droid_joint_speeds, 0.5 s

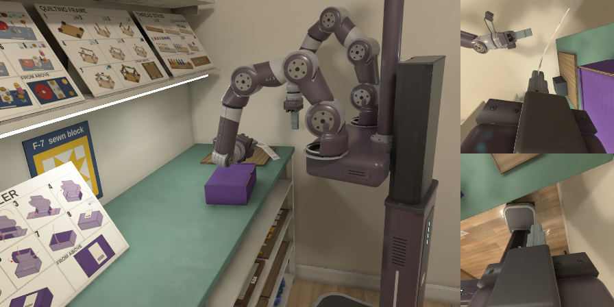R joints 5 9 23 114 -1 34 -13, 379 -215 174, 0 -1 -100, 15 -99 1, 0. L joints 17 26 62 77 -100 -88 -98, 412 66 171, 14 -99 -8, 38 12 -92, 0. Torso joints 745. Base. Camera -349 1133 561, 61 -73 -31, -78 -62 -8

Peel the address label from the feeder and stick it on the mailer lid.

[0.00, 0.00, 0.00, 0.00, 0.00, 0.00, 0.00, 1.00, 0.00, 0.00, 0.00, 0.00, 0.00, 0.00, 0.00, 1.00, 0.000, 0.060, 0.041, 0.491]
